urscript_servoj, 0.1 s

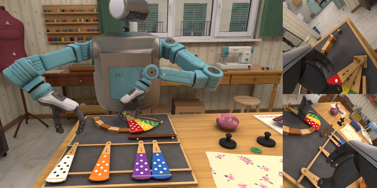R joints 88 37 -72 70 109 -77 -61, 582 -174 98, 0 1 -100, 0 100 1, 42, tips 15 18 125, 22 75 125, 4 75 126. L joints 73 35 -79 129 54 -66 20, 378 17 42, 4 3 -100, -32 95 2, 43, tips 15 -18 124, 21 -76 125, 4 -75 125. Torso joints 226. Base. Camera 1112 49 385, -95 3 -30, 3 100 -1
servoj([1.5406, 0.6382, -1.2575, 1.2184, 1.9013, -1.3367, -1.0679]) # right
rq_move(143) # right
set_thumb([0.015, 0.018, 0.125]) # right
set_index([0.022, 0.075, 0.125]) # right
set_middle([0.004, 0.075, 0.126]) # right
servoj([1.2737, 0.6127, -1.3786, 2.2601, 0.9366, -1.1601, 0.3424]) # left
rq_move(141) # left
set_thumb([0.015, -0.018, 0.124]) # left
set_index([0.021, -0.076, 0.125]) # left
set_middle([0.004, -0.075, 0.125]) # left
set_torso([0.226])
set_base([0.000, 0.000, 0.0000])

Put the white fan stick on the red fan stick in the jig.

servoj([1.5413, 0.5881, -1.2880, 1.1071, 1.9168, -1.3266, -1.1411]) # right
rq_move(142) # right
servoj([1.3531, 0.6241, -1.3530, 2.2588, 1.0486, -1.1700, 0.3275]) # left
rq_move(142) # left
set_thumb([0.016, -0.018, 0.124]) # left
